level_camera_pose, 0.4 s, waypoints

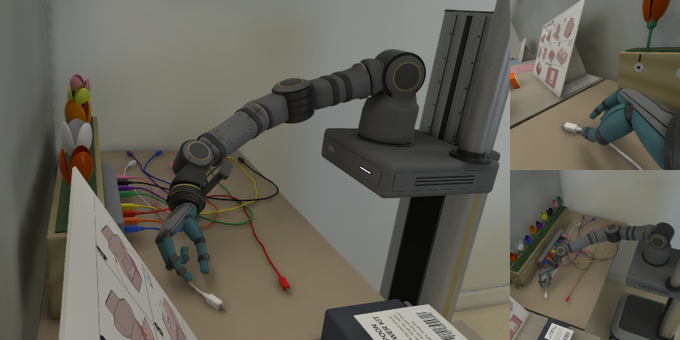R -56 378 597, 54 64 -54, -71 0 -71, 10, tips 13 24 104, 13 55 106, 6 36 62. Base. Camera 413, 3 33 94, 100 -10 0
R486594399554564446429500429010t500500500i500500500m500500500 B500500500

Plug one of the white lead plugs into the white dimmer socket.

R493600393556564447431500428010i500500499
